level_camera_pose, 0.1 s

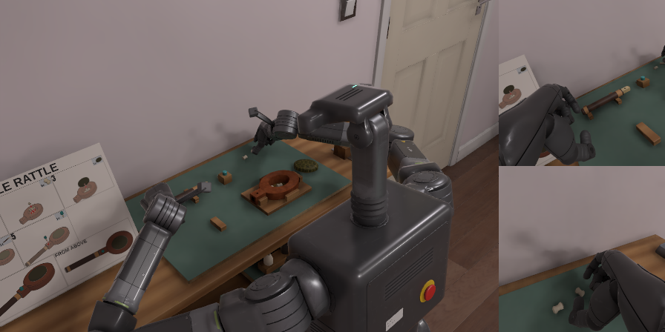R -15 912 1406, -50 86 10, 10 -6 99, 19, tips 17 23 106, 17 71 107, 6 43 74, -10 40 66, -21 39 60. L -214 816 981, 12 88 45, 52 33 -79, 19, tips 17 -23 107, 17 -71 107, 6 -44 74, -10 -40 66, -21 -39 60. Base. Camera 950, -2 57 82, 100 3 0
R496728602450586510510494599019t500500500i500500500m500500500r500500500l500500500 L447704495512588545552533421019t500500500i500500500m500500500r500500500l500500500 B500500500

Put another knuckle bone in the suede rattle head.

R496730602450586510510494599019m500501500r501500500 Lt499501500
